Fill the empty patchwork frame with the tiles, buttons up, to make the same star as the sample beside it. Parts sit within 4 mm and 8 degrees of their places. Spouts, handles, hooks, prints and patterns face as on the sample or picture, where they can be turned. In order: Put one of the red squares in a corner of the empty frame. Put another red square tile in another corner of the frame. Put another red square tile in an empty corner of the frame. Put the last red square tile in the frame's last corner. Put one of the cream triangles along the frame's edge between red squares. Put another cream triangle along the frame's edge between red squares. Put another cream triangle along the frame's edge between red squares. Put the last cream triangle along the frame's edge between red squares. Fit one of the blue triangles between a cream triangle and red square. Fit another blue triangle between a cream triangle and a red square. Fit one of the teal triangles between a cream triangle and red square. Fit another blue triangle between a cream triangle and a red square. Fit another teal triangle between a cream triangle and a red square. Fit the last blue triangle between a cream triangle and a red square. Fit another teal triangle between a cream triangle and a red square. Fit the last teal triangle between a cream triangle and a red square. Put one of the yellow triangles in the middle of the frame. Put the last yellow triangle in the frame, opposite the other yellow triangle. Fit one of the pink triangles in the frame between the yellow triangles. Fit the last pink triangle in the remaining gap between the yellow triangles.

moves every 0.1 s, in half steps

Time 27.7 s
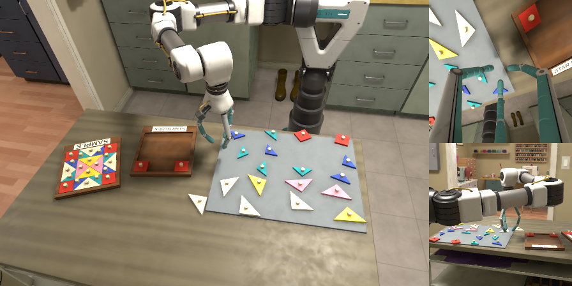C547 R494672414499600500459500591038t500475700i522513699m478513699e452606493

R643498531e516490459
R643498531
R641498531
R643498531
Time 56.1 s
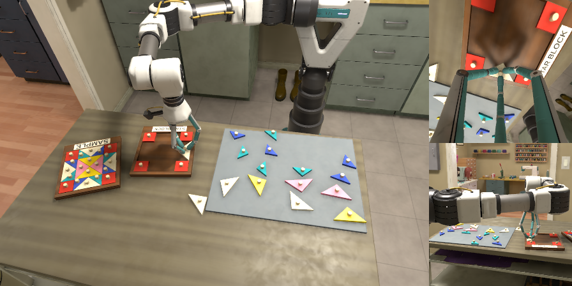C547 R460682415500600500530500595012t500488699i510507699m489507699e449611504

R503492501t500493500i505503500m494503500
R503480501t500485500i510506500m487507500
R506468498t500489501i510505501
R509458497m495503501e502486493
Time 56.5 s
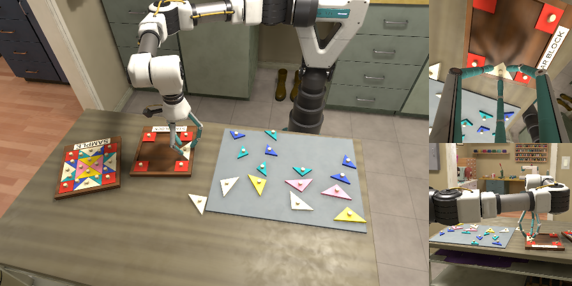C547 R460679415500600500530500595038t500474699i520512699m477513699e449611504

R522458489500498500500m500500501e505482484
R537460479500496500500
R560470465
R582478450500494500500
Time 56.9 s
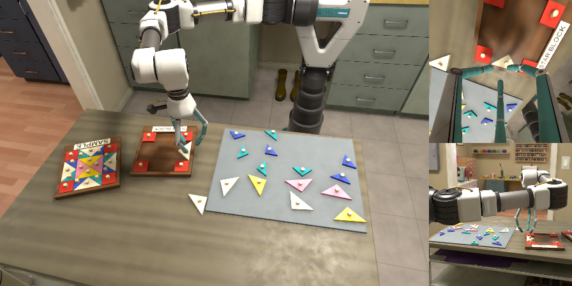C547 R466673411500600500528500596038t500474700i521512699m478513700e450608500

R599486438
R612490431500494500500
R618494430500494500500e538490405
R620496429500494500500e543486408
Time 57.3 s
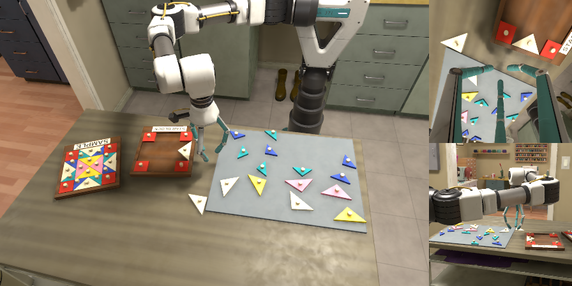C547 R484672400500600501525499597038t500474700i521512699m478513700e455606486

R617498428498494501500e549486406
R619496427498494501500e555494404
R620498429498494501500e561494404
R619498427500494500500e566498407
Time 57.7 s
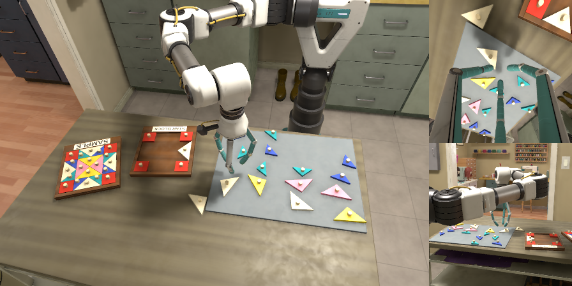C547 R502672388500600500522500598038t500474700i521512699m478513700e463604470

R617496428500494500500
R618496430498494501500
R620498429498494501500
R620498429498494501500
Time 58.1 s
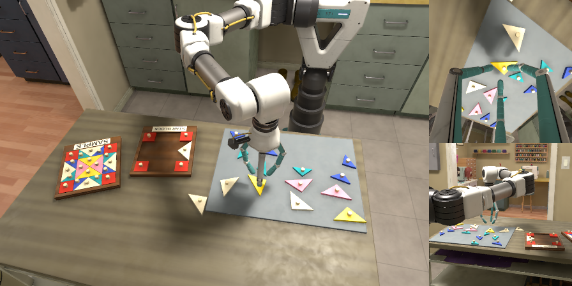C547 R521672376500600501518500598038t500474700i521512699m478513700e476603455

R614504431
R607512435499494498500
R593520444497494499500
R576526456497494499500
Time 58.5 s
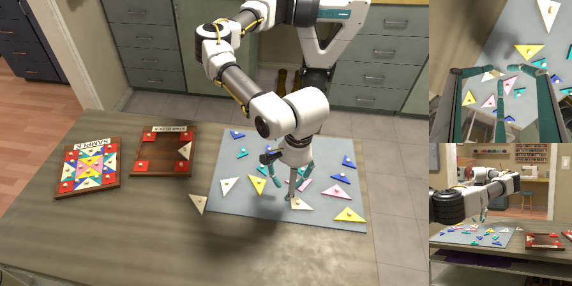C547 R537675365500600501515499599038t500474700i521512699m478513700e491604443

R555526469498496501500
R537522479
R522514489498498501500
R511508494
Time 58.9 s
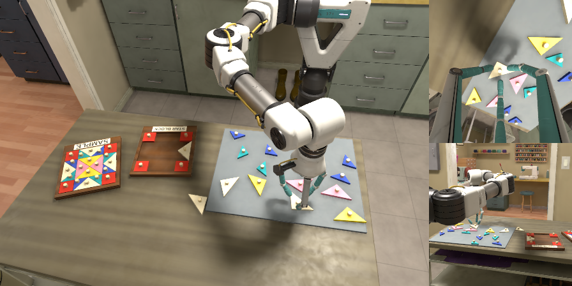C547 R543678362500600500514500599038t500474700i521512699m478513700e497606438

hold
hold
hold
hold
R503508503t500506500i495497500m505497500
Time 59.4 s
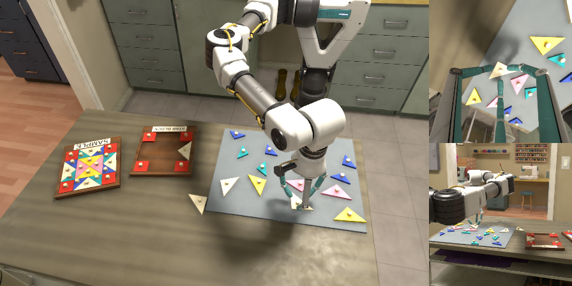C547 R543679361500600500514500599037t500475700i521512700m478513700e498607438

R503516503t500512500i490494500m510494500
R503522503t500512500i490494500m511494500
R503518501t500502499i498499499m503499499
Rt500506498i492496497m508496497
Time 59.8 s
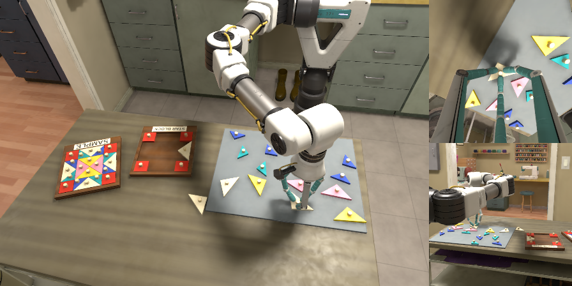C547 R543682361500600500514500599015t500485699i512507699m488507699e498608438

Rt500504500i497498500m504498500
Rt500503499i497498499m504498499
Rt500505498i493496497m507495497
Ri492495496m508495496
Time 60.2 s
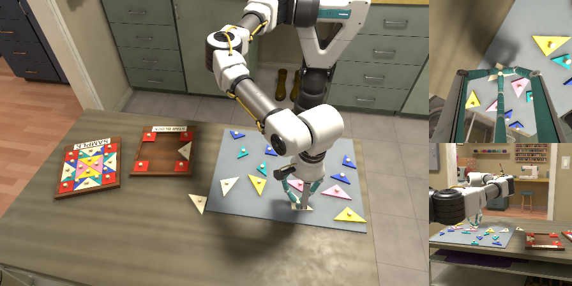C547 R543683361500600500514500599007t500489698i508505698m492505698e498609438

Rt500506498
Ri492496498
Rm507496498
hold
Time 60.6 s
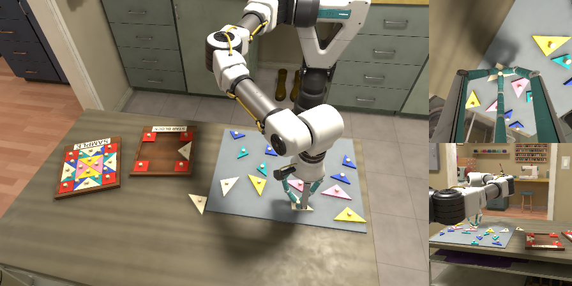C547 R544683361500600500514500599007t500489698i508505698m492505698e498609438

Ri493496497
R503492503
R503480503
R499466504500498500500
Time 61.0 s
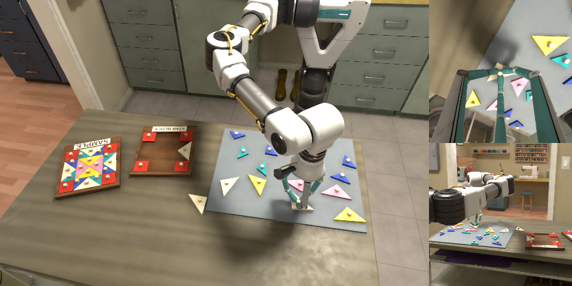C547 R544681361500600500514500599007t500489698i508505698m492505698e498608438

R496456506500494500500
R484456516500488500500
R467462528500484500500
R444468542500480500500
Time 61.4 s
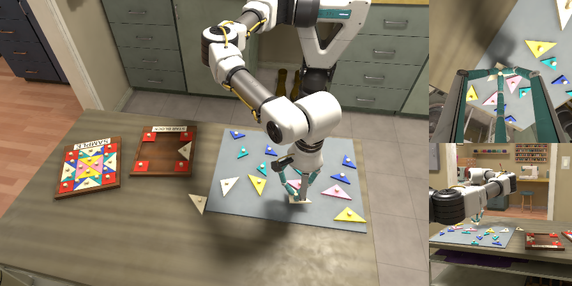C547 R540675364500600500507500600007t500489698i508505698m492505698e495605440

R422476557502478499500
R407484569502476499500
R397492578502476499500
R392496582501476502500e407496583
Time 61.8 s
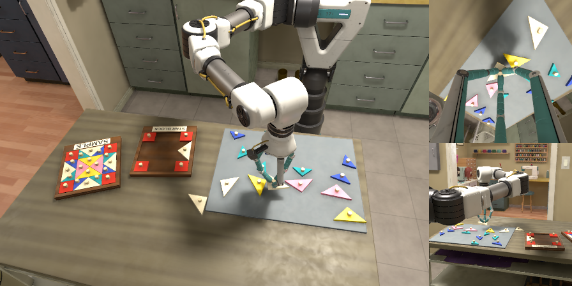C547 R525673375501600500494500600007t500489698i508505698m492505698e481604450

R390496582501476502500
R388496583501476502500
R390498582502478499500i493495497m508495497
R390498582502478499500
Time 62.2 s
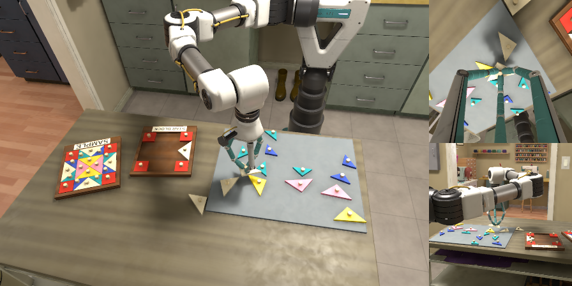C547 R507673388500600500481500598007t500489698i508504698m492505698e467604465

R390498582502476499500
R391498584500476500500
R389498585500476500500
R389498585503476501500
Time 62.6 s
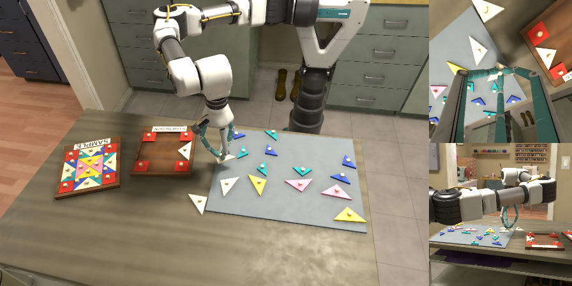C547 R489673401501600499468501595007t500489698i508504698m492505698e456606482

R388496583503476501500
R390496582503476501500
R390496582500478500500
R390496582500478500500e474508601
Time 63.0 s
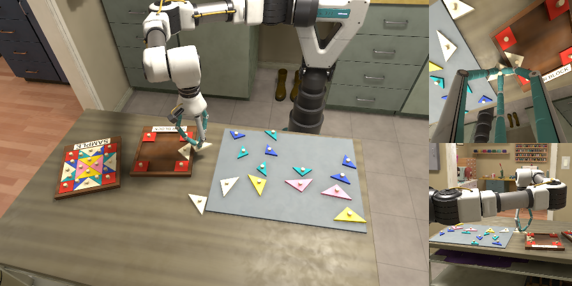C547 R470673414500600500456500590007t500489698i508504698m492505698e450608498

R390498582500478500500
R395500579501476502500
R402504574501476502500
R414508566501476502500
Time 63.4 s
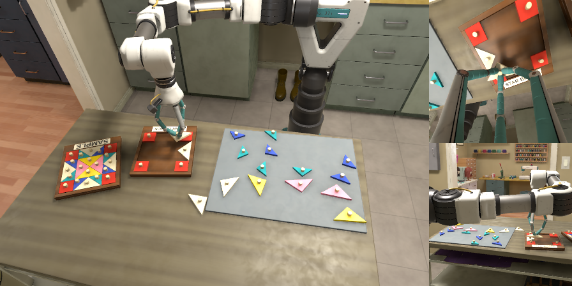C547 R453673427500600500445500583007t500489698i508504698m492505698e447610514

R432512554501478502500
R450512540501482502500
R468510525500486500500
R482504514
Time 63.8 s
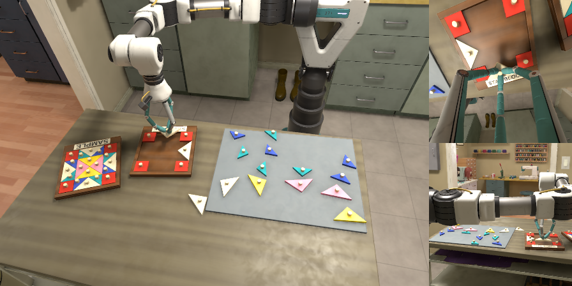C547 R445676433500600500436500577007t500489698i508504698m492505698e447612521

hold
R499498504501498502500
hold
hold
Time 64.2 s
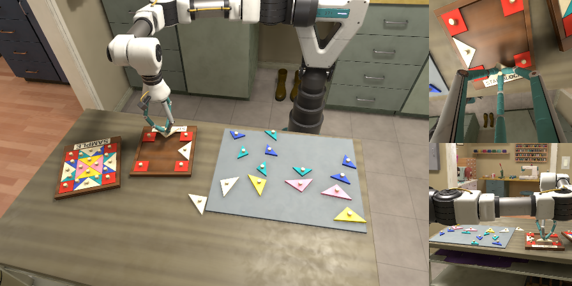C547 R444676433500600500435500576007t500489698i508504698m492505698e447612522

R503498501500500500500
hold
R503506501
R503516503t500505499i492496497m507494496
R503522503
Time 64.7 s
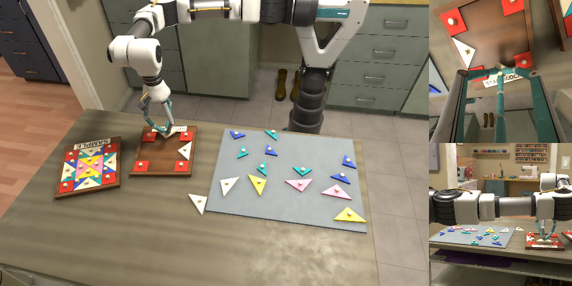C547 R444677433500600500435500576007t500489698i508504698m492504698e447612522

R503522503
R503518503
R503514503i493496497m508496497
R503508503
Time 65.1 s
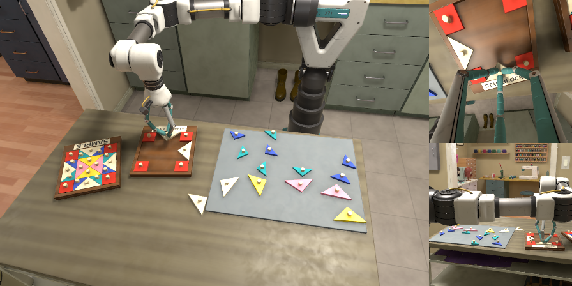C547 R444681434500600500436500576007t500488699i508504698m492504698e447613523

R501506504
hold
R503500503
hold
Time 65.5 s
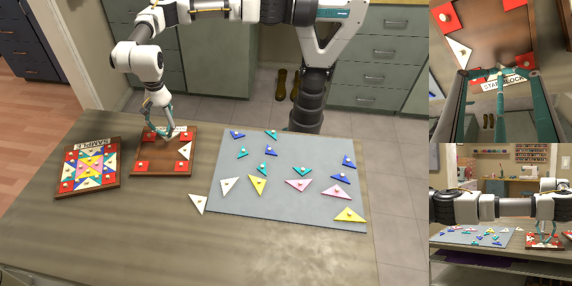C547 R444682434500600500435500576007t500488699i508504698m492504698e447613523

hold
Rt500503499i496498499m504498499
Rt500499500i499500500m500499500
Ri501500500m499500500
Rt500498500i501501500m499501500
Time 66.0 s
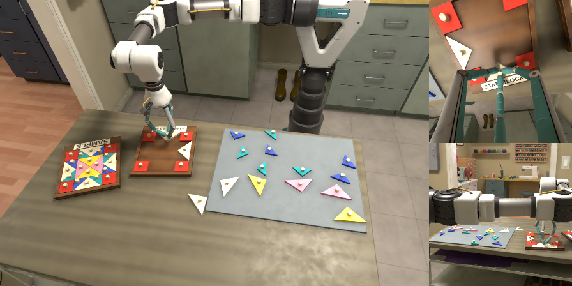C547 R444682434500600500436500576010t500487699i509505699m491505698e447613523

R503498501i501501500m499501500
hold
Rt500499500
hold
R503492501t500494500i506503500m495503500
R503480501t500486501i512507501m489506501
R504468499m490506501
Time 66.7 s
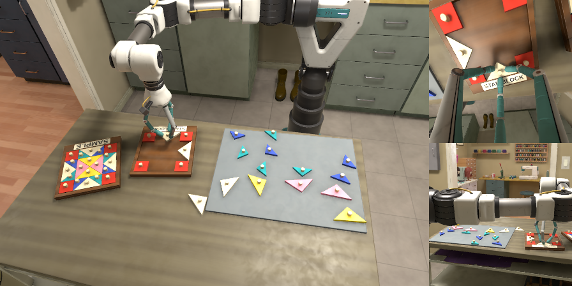C547 R444680434500600500436500576031t500476699i518511699m482510699e447613523

R507458496t500496500
R518458486t500501500
R532460470m499501500
R549468452
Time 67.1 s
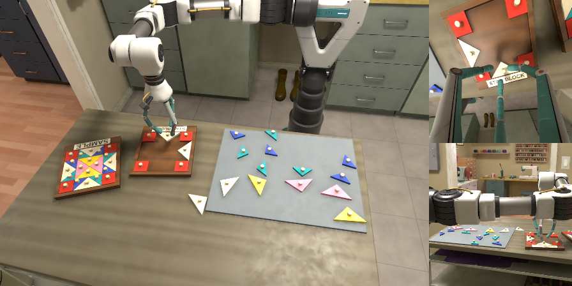C547 R447674431500600500436500576037t500475699i521512699m479512699e447612520

R565478436e505482433
R578486424
R588490414
R592494409
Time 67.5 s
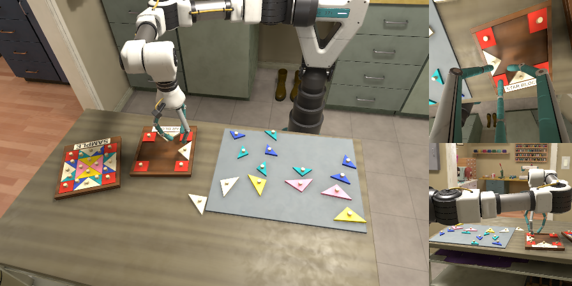C547 R458672418500600500435500576037t500475699i521512699m479513699e448609508

R594496408
R593498406
R593496406
R595498405e540488398
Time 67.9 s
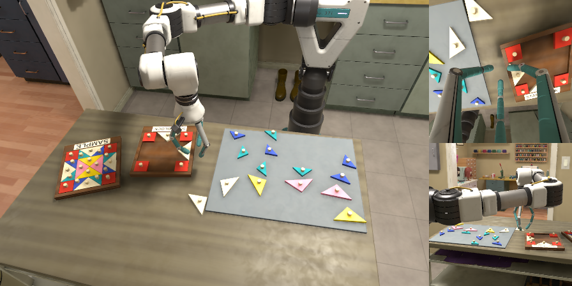C547 R473672403500600501436499576037t500475699i521512699m479513699e453607491

R596496407
R591502411
R584512417
R574522429
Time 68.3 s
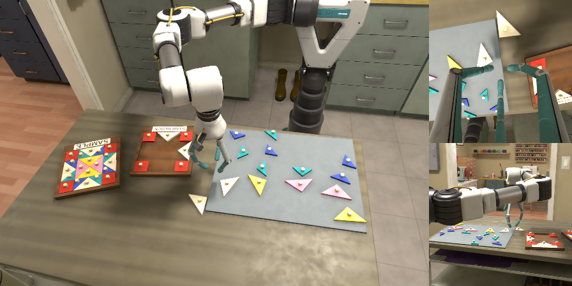C547 R487674388500600501435499576037t500475699i521512699m479513699e460606475

R561526442
R545526458
R529522474
R518516486
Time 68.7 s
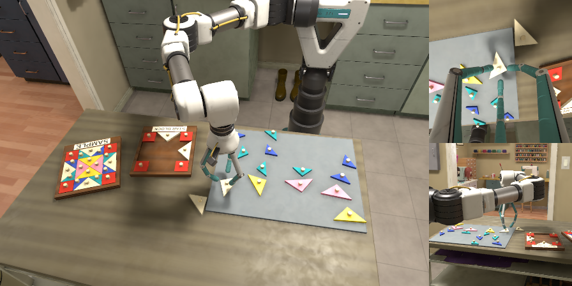C547 R494678381500600501436499576037t500475699i521512699m479513699e466607466

hold
hold
R503498501
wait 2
R503506501t500505500i495497500m504497500
R503516501t500511500i490494500m509494500
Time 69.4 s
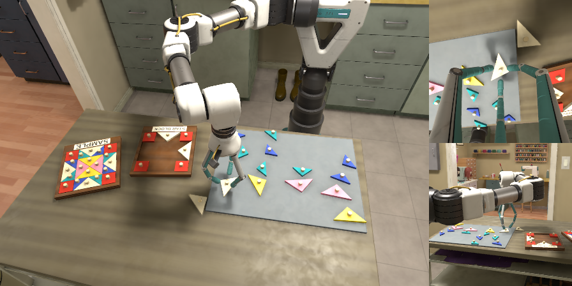C547 R494679381500600500435500576035t500476699i520512700m479512699e466608465

R503520501t500512500i490494500m510494500
R503518501t500503500i499499500m501499500
R503510501t500505499i493496498m506497498
Rt500502500i498499500m502499500
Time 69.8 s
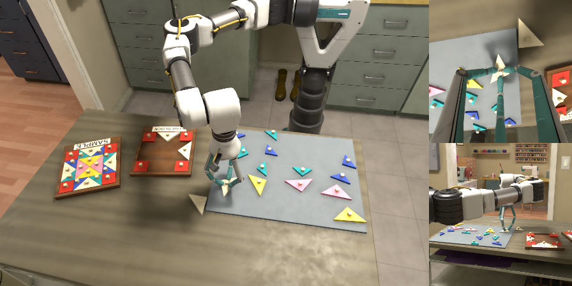C547 R494682381500600500435500576015t500486699i512507699m487507699e466609465

Rt500504500i496498500m503499500
Rt500499500i501500500m499501500
Rt500504498i495497498m504497498
Rt500507497i491495496m509495496
Rt500504499i494497498m505497499
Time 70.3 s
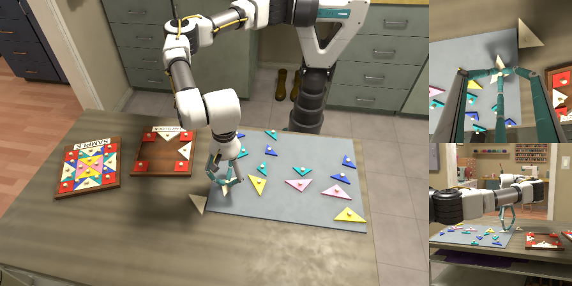C547 R494683380500600500436500576008t500490698i508505698m490506698e466610465

hold
hold
Rm505497498
R503490501
R503480501
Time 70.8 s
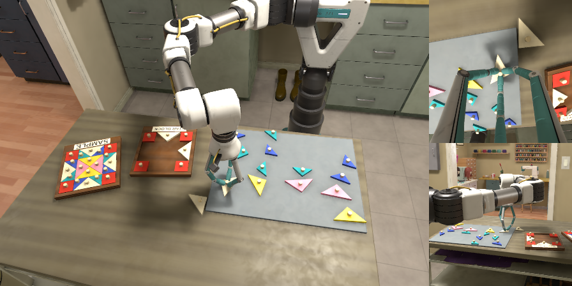C547 R494683381500600500436500576008t500490699i508505698m490506699e466609465

R501466502500504500500
R497458505500512500500
R484456509500522500500
R467462515500532500500t500504499i495497498m506497498
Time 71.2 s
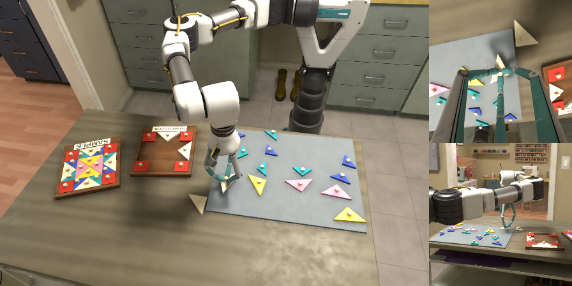C547 R493677381500600500440500580008t500490699i508505698m490506699e466607466

R446468522500540500500
R427476528500546500500i494496498m506496498
R410484534500548500500
R401492537500548500500t500505498e469498552
